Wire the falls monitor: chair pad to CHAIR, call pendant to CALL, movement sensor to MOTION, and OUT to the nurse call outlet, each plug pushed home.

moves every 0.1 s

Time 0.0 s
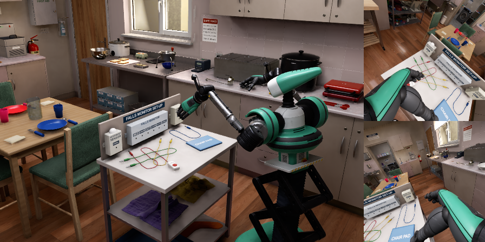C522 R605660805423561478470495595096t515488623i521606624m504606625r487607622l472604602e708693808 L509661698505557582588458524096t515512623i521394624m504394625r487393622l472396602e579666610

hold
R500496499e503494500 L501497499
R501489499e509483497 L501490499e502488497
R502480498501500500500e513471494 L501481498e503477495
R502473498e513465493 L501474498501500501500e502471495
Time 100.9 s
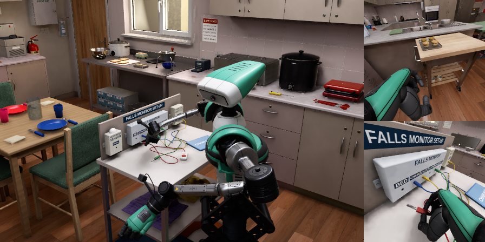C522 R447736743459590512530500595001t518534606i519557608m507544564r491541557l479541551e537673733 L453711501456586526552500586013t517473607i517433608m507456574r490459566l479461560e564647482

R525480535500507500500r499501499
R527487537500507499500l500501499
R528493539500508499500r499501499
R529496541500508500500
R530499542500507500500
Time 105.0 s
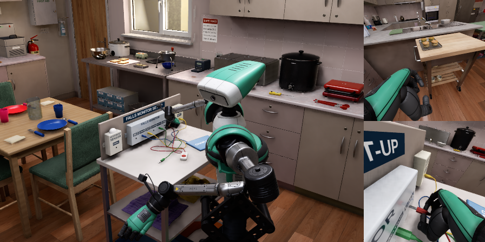C522 R478737807469591526564500577002t519534606i519557607m507545563r490543555l478542550e547662737 L453711501456586526552501586013t517473607i517433608m507456574r490459566l479461560e564647482

R496501503
R495500504
R495499503
R494500503t501508497i502492496
R494501504t501509496i502490495
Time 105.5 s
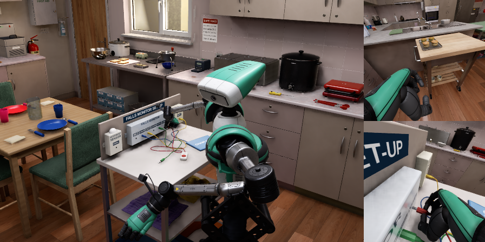C522 R476737808469591527564500577002t518534606i519557607m507545563r490543555l478542550e544665736 L453711501456586526552501586013t517473607i517433608m507456574r490459566l479461560e564647482

R494500504t501511494i502488493
R494500502t502513493i502487492
Rt503514492i502486491
Rt503516492i502484490
hold
hold
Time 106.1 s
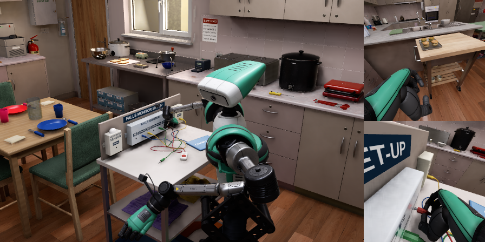C522 R475737809469591527565500576001t517535605i519557607m507545563r490543555l478542550e543666736 L453711501456586526552501586013t517473607i517433608m507456574r490459566l479461560e564647482

R496501502
R495501502
R493500503
R492501503
R492501504
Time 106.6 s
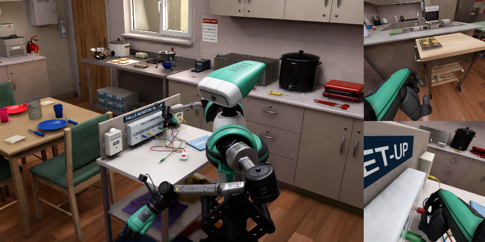C522 R474737810469591527564499576001t517535605i519557607m507545563r490543555l478542550e542668735 L453711501456586526552501586013t517473607i517433608m507456574r490459566l479461560e564647482

R491501503
R491501504
R491501504
R491501504
R491501504
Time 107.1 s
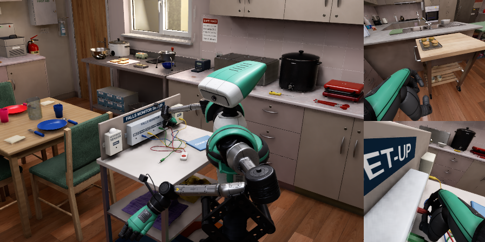C522 R473737811469591527565499576001t515535605i519557607m507545563r490543555l478542550e539670735 L453711501456586526552500586013t517473607i517433608m507456574r490459566l479461560e564647482

hold
hold
hold
R496501502
R499500500
R502500499
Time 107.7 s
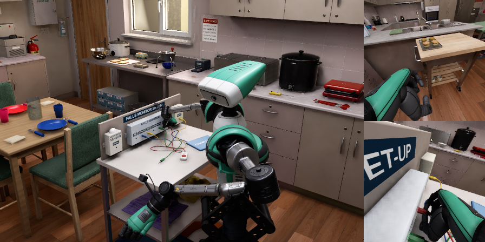C522 R473736811469591527564499576001t515535605i518557607m507545563r490543555l478542550e540669735 L453711501456586526552500586013t517473607i517433608m507456574r490459566l479461560e564647482

R503500498t504515491
hold
Rt503514492i503486491
Rt502510495i502490495
Rt501507496i501492496
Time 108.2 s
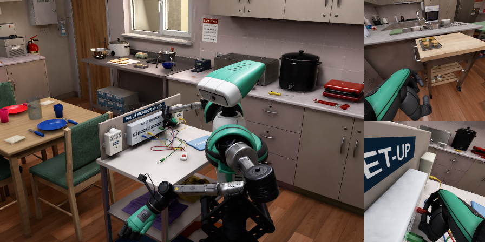C522 R473737810469591526564500577001t517535606i518557608m507545563r490543555l478542550e541668736 L453711501456586526552501586013t517473607i517433608m507456574r490459566l479461560e564647482

Rt501506497i501493497
R500500500t500502499i500497499
R499500501t500499500i500500499
Ri500501500
R501499501t500498500i500501499
R503494499t500497501i500502500
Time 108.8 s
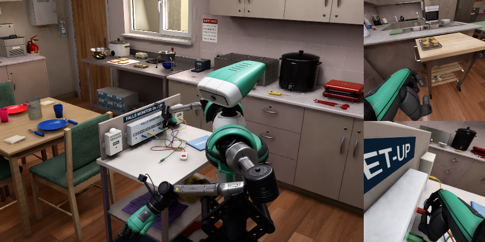C522 R473736811469591526564500577004t516533606i518559608m507545563r490543555l478542550e541668735 L453711501456586526552500586013t517473607i517433608m507456574r490459566l479461560e564647482

R504488497t500494501i499506500m500500502r500499501l500499501
R505483491500497500500t500494500i499507500m500499506r500499502l500499503
R505483484500494500500t501497499m500498507r500498506l501498506
R505486476500490500500m500499507r500499504l500500504
R503490470500487500500t501501500m500500505r500499507l500500502
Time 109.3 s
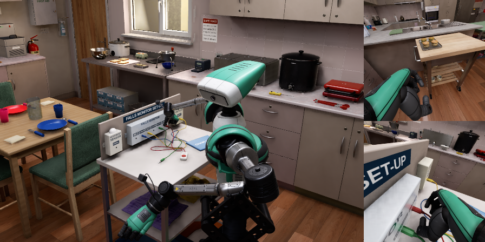C522 R475729804467591525558499582013t517527606i517566608m507543570r490541561l478540555e549657737 L453711501456586526552501586013t517473607i517433608m507456574r490459566l479461560e564647482

R501493465500484500500m500500504r500499505l500500502
R500496463499482500500r500499503e519472498
R500498461499481500500r500500502
R499498461499480500500l500500502
R499499460499480500500
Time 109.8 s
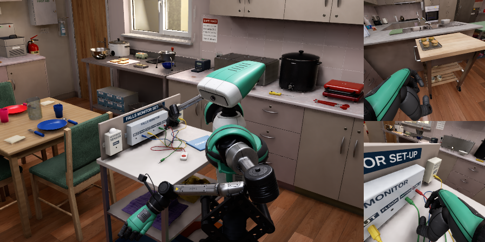C522 R475727784461591513529499596012t517527606i517567608m507543574r490540566l478540558e559642736 L453711501456586526552501586013t517473607i517433608m507456574r490459566l479461560e564647482

R499499460499480500500l501500501
R498499460499481501500l501500501
R498499461499481501500
R498499461500480500500l500499501
R499498460500480500500
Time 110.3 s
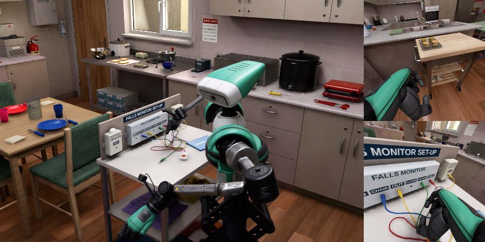C522 R475727765458591500498500600012t517528606i517567608m507543574r490540566l479540559e564633733 L453711501456586526552501586013t517473607i517433608m507456574r490459566l479461560e564647482

R498499460499480500500
R498500461499481500500
R498503462499481500500
R499507463499480500500
R499513465500480500500
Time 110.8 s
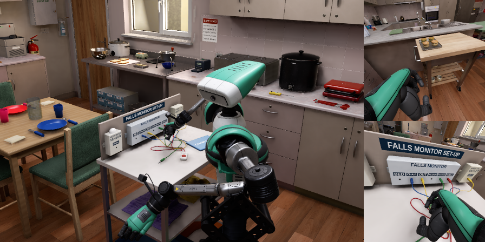C522 R474728742462591483460500592012t517528606i517567608m507543574r490540566l478539560e567630732 L453711501456586526552500586013t517473607i517433608m507456574r490459566l479461560e564647482

R499517467500481501500e507516505
R500521469499481500500e514530506
R500522471499481500500e517537505
R499524473499481500500e514538504
R499524476500481500500e508533503
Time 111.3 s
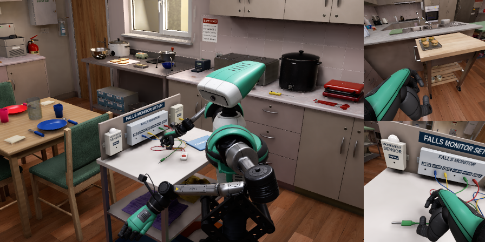C522 R475737727468591472434500575012t517528606i517567608m507543574r490540566l478539560e573644734 L453711501456586526552500586013t517473607i517433608m507456574r490459566l479461560e564647482

R499522481500483500500e501525502
R500519486500486500500e497516502
R500513491499490500500e496508502
R500508494499494500500e497506501
R501505497500497500500
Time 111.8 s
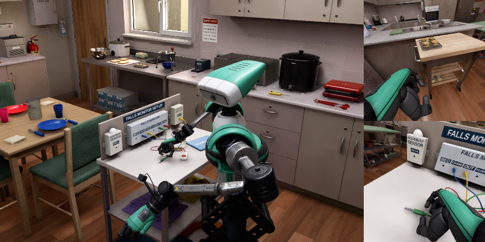C522 R474747718476590465417500556012t517528606i517567608m507543574r490540566l478539560e572652735 L453711501456586526552500586013t517473607i517433608m507456574r490459566l479461560e564646482

R501503498
hold
R500500500
hold
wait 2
R498501500500498500500
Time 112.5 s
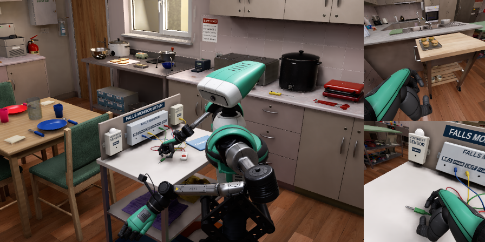C522 R475748718477591465416500554012t517528606i517567608m507543574r490540566l478539560e572653735 L453711501456586526552501586013t517473607i517433608m507456574r490459566l479461560e564647482

R496502499500497500500
R495503499500497500500e495505501
R495504500500497500500e496506501
R496504500500497500500e495505501
R496502499500496500500e494503501
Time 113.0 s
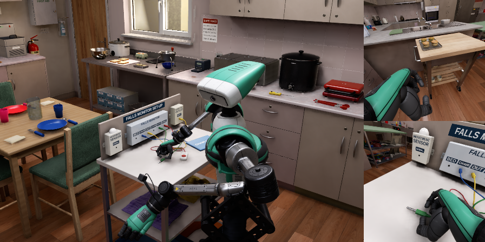C522 R472750717479591463413500549012t517528606i517567608m507543574r490540566l478539560e570655736 L453711501456586526552501586013t517473607i517433608m507456574r490459566l479461560e564647482

R498504500
R499505500
R500505500
R500505500
R500505500
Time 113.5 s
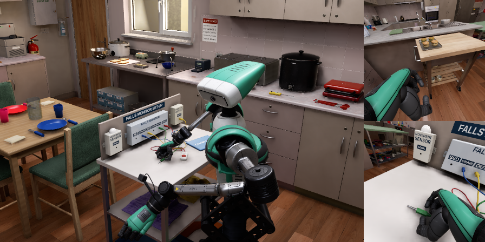C522 R472752717480591463412500548012t517528606i517567608m507543574r490540566l478539560e568656736 L453711501456586526552501586013t517473607i517433608m507456574r490459566l479461560e564647482

R500505500
R500505500
R500505500
R500499500
R500499500
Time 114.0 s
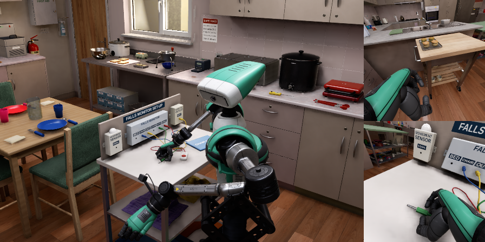C522 R472753717480591463412500548012t518528606i517567607m507543574r490540566l478539560e568657736 L453711501456586526552501586013t517473607i517433608m507456574r490459566l479461560e564647482

hold
hold
hold
hold
R500501500t500504500i501496500
Rt500505500
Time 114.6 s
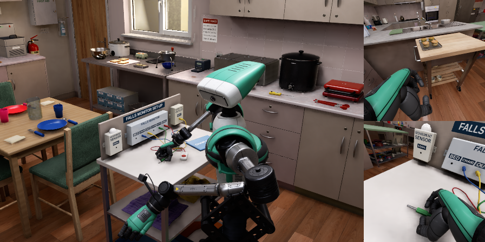C522 R472753717480591463412500548011t518528606i518566607m507543574r490540566l478539560e568657736 L453711501456586526552501586013t517473607i517433608m507456574r490459566l479461560e564647482

Ri501495500
Ri500496500
Ri500496500
Rt499502500i500496500
Rt499503500i500496500
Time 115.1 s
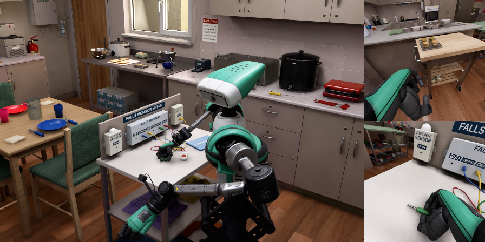C522 R472753717480591463412500548004t518532606i518559608m507543574r490540566l478539560e568657736 L453711501456586526552500586013t517473607i517433608m507456574r490459566l479461560e564647482

Rt500502499i500498499
Rt501508495i502492495m500500498r500500497l501501498
R500502500t502514492i503487491m500500497
R500501500m500500497r500500497l501500497
Rt500508496i501492496m500500497r500500497l501500498
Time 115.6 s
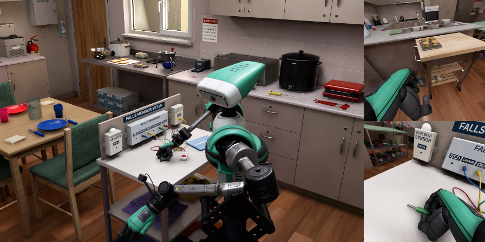C522 R472754717480591463412500548001t518535605i519558606m507543572r490540564l479540558e567657736 L453711501456586526552500586013t517473607i517433608m507456574r490459566l479461560e564647482

R501499500t501509496i502491496m500500497r500500497l500500498
R500495500t500505498i501495498m500500497r500500497l500500498
R499490500t500504498m500500497r500500497l500500498
R497484500499503499500m500500497l500501498
R495480499499506498500i501494497m500500497r500501497l500501498
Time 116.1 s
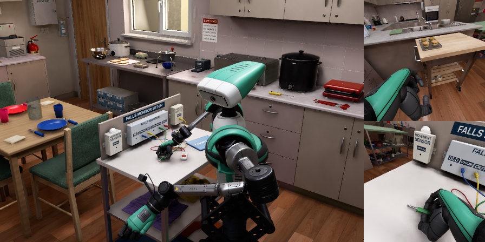C522 R471750717480591463413501549001t518535605i519558607m507543566r490540559l479540554e568655736 L453711501456586526552501586013t517473607i517433608m507456574r490459566l479461560e564647482

R491479498499510498500m500500497l500501498
R488480498498513497500
R485480498497515496500m500501499r499501499l500501498
R483481497496516496500t501506497i501492496
R483481497496518496500t501508496i501491495m500502499r500501499
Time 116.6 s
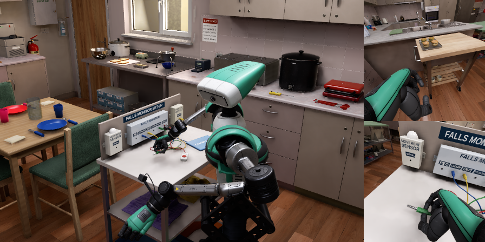C522 R465740716476590464427508568001t518535605i519558607m507544563r490542557l478542551e567654736 L453711501456586526552501586013t517473607i517433608m507456574r490459566l479461560e564647482

R483482496496519496500t501510495i502489494r500501499
R482483496496519496500t501509496i502490495
R481485496495518497500t501510495i502490494r500501499
R480488497495518497500t502512494i503488493
R479491497495519497500t501511495i502489494
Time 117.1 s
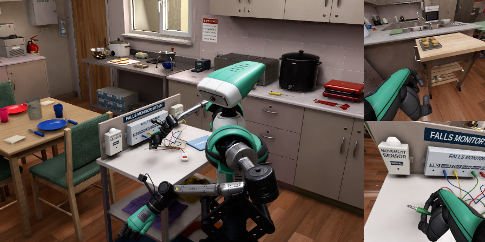C522 R455731714470589465454519587002t518535605i519557607m507545563r490543556l478542551e557656737 L453711501456586526552501586013t517473607i517433608m507456574r490459566l479461560e564647482

R478494496495519497500t501506497i501493497m500500499
R477497496495519498500t501505498i501495498
R476500496495519499500i501495497
R476501495495519499500m500500501
R476501495495518499500
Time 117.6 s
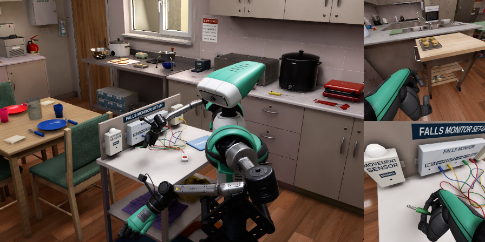C522 R443730712462587468487529595002t518535606i518558607m507545562r490543556l478542551e541660736 L453711501456586526552501586013t517473607i517433608m507456574r490459566l479461560e564647482

R476501495494518500500t501507497i502492496
R475502496494519500500e468502491
R475502496495519500500
R475501496495519501500
R476502495495519502500
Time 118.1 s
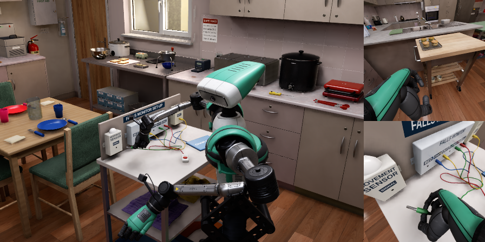C522 R430731710452583474518539590002t518534606i520558607m507545563r490543556l478542551e524661731 L453711501456586526552501586013t517473607i517433608m507456574r490459566l479461560e564647482

R477503496495518502500
R478504498495518502500
R481506501495519503500
R483507503495519503500
R487508503496516503500
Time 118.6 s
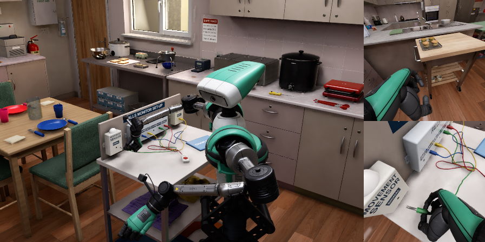C522 R419733710442580483543548577002t518534606i520558607m507545563r490543556l478542551e513664724 L453711501456586526552501586013t517473607i517433608m507456574r490459566l479461560e564647482

R490507503497512503500
R494505503498509502500
R496503502498506501500
R498501502
R499500501500501501500
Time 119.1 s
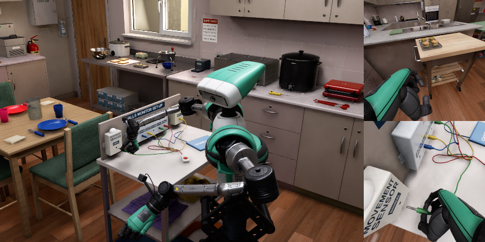C522 R415736711437577490554553565002t518534606i520558607m507545563r490543556l478542551e509666722 L453711501456586526552501586013t517473607i517433608m507456574r490459566l479461560e564647482

R500500500500501500500
R500500500
R500500500500500500500
hold
hold
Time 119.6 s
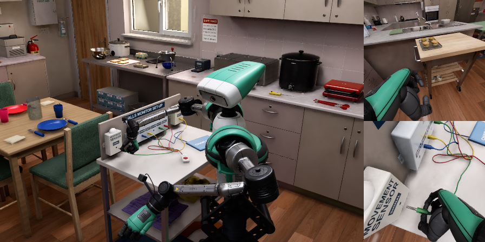C522 R415736711437577490554553565002t518534606i520558607m507545563r490543556l478542551e509666722 L453711501456586526552500586013t517473607i517433608m507456574r490459566l479461560e564647482

R498500502
R496500505
R495500506
R495500505
R497500503
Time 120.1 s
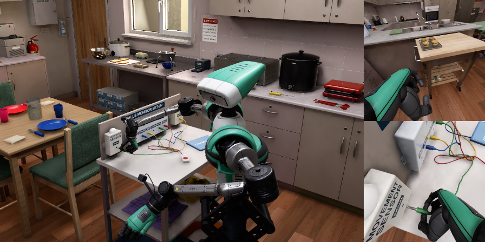C522 R413737714437577490554553565002t518534606i520558607m507545563r490543556l478542551e508667721 L453711501456586526552501586013t517473607i517433608m507456574r490459566l479461560e564647482

hold
hold
R498500502
R497500503
R496500503
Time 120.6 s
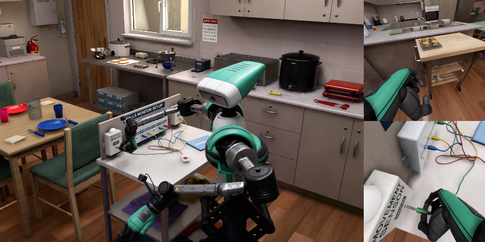C522 R412737715437577490554553565002t518534606i520558607m507545563r490543556l478542551e508667720 L453711501456586526552501586013t517473607i517433608m507456574r490459566l479461560e564647482

R496500503
R495500503
R496500502
R498500502
hold
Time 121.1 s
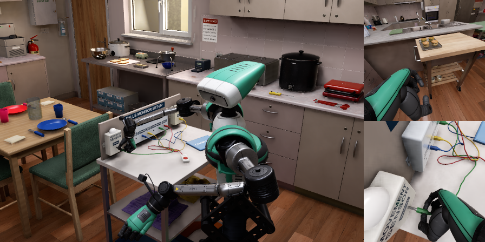C522 R410737716437577490554553565002t518534606i520558607m507545563r490543556l478542551e506667719 L453711501456586526552500586013t517473607i517433608m507456574r490459566l479461560e564647482

R500499500
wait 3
R499499500
R497498500
R495498501
R495498502
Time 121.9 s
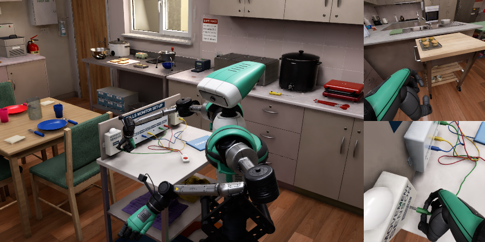C522 R409736716437577490555553565002t518534606i520558607m507545563r490543556l478542551e505667718 L453711501456586526552501586013t517473607i517433608m507456574r490459566l479461560e564647482

R495499502
R495499503
R495500504t501509496i501490496
R495500503t501511495i501489495
R495500503t501513494i501487493
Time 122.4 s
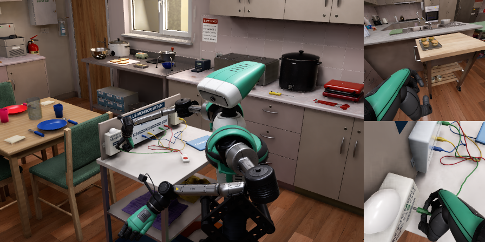C522 R407736717437577490555553565002t518535606i519558607m507545563r490543556l478542551e504667717 L453711501456586526552501586013t517473607i517433608m507456574r490459566l479461560e564647482

R494499504t502514493i502486492
Rt502515492i501484490
R496499502t502517490i499482488
Rt503517491
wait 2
R498500501
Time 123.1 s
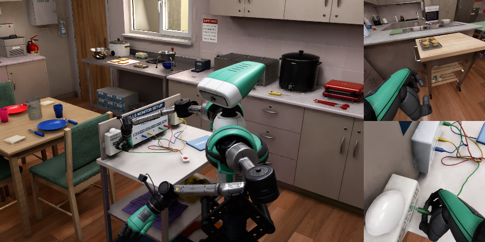C522 R405736718437577490554553565001t516536605i519558608m507545563r490543556l478542551e503667716 L453711501456586526552501586013t517473607i517433608m507456574r490459566l479461560e564647482

R497500502
R495501504
R494501504
R494501504
R494501504
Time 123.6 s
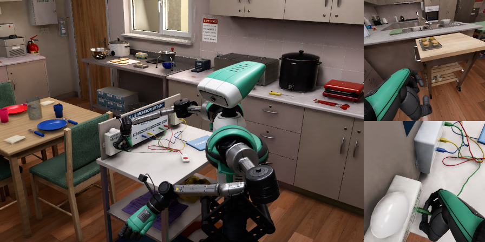C522 R404736720437577490554553565001t515536605i519558608m507545563r490543556l478542551e502668715 L453711501456586526552501586013t517473607i517433608m507456574r490459566l479461560e564647482

R493501505
R493501505
R492501506
R492501506
hold
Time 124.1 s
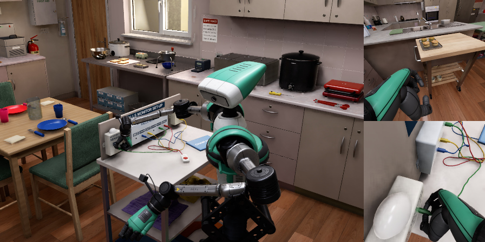C522 R404736720437577490555553565001t514536605i518558608m507545563r490543556l478542551e501668714 L453711501456586526552500586013t517473607i517433608m507456574r490459566l479461560e564647482

hold
R496500503
R499500501
R501500499
R503500499
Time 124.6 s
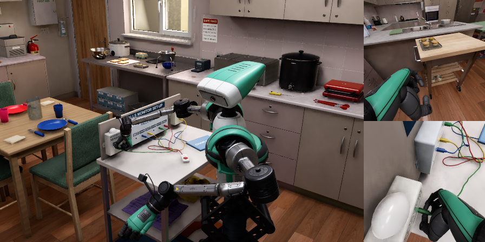C522 R404736720436577490554553565001t515536605i519558608m507545563r490543556l478542551e502668715 L453711502456586526552501586013t517473607i517433608m507456574r490459566l479461560e564647482

R502499499
Rt503515492i503484491
Rt503511495i502489494m500500499
Rt502507497i501491496
Rt502506497i501493496
R499500500t500502499i500497499m500500501
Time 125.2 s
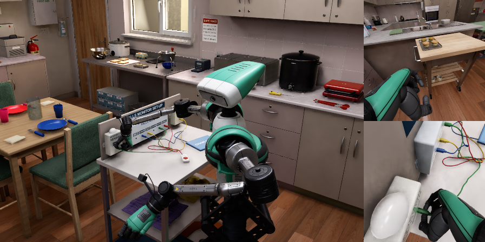C522 R405736720437577490554553565002t516535606i518558609m507545562r490543556l478542551e503667716 L453711501456586526552501586013t517473607i517433608m507456574r490459566l479461560e564647482

R499500501t499500500i501500500m500500501
Rt500499500i500501500
R500499500t500498500i500501499
R502494498t501497501i500502499
R504488497t500494500i499506499m500499502r500499501l500499501
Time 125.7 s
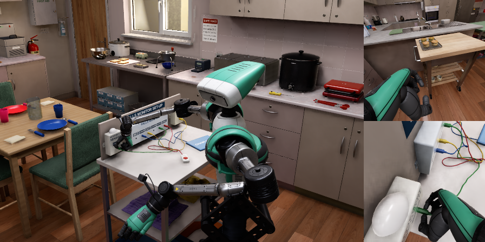C522 R405734719437577490554553565007t516532607i518562609m507545563r490543556l478542551e503667716 L453711501456586526552500586013t517473607i517433608m507456574r490459566l479461560e564647482

R507482495501498499500t501494501i499508499m500499505r500499502
R509480493503496497500t501497500m500500506r500499505l500499504
R511480492505494496500i499502500m500500506r500499504l501499504
R512481491507493495500i500499500m499500505r500499506l501499506
R512485491509491493500m499499505r500499505
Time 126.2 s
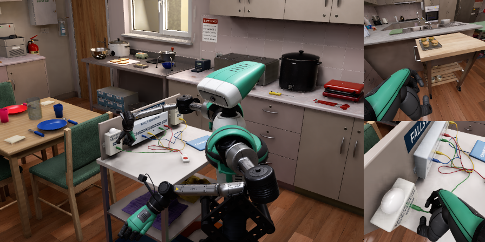C522 R410725715442581491551544574013t517527607i517567608m506544572r490541562l479540557e506663719 L453711501456586526552500586013t517473607i517433608m507456574r490459566l479461560e564647482

R512487491510489493500r500499505l500499504e501489502
R512489491511489493500r500500502l500500502
R512489491511489494500r500500501l500500501
R513490490511489494500
R512488491512489494500
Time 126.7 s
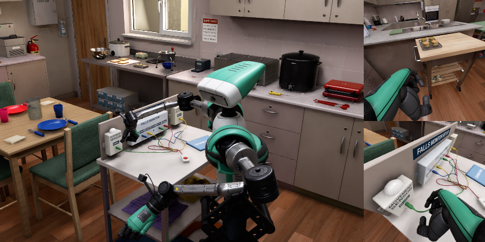C522 R417720711452588497539525589013t517528607i517567608m506544574r490540566l478539559e507659721 L453711501456586526552500586013t517473607i517433608m507456574r490459566l479461560e564647482

R512489491512489495500
R512489491512489496500
R511491492510490496500
R508492494508492497500
R506495496506495498500
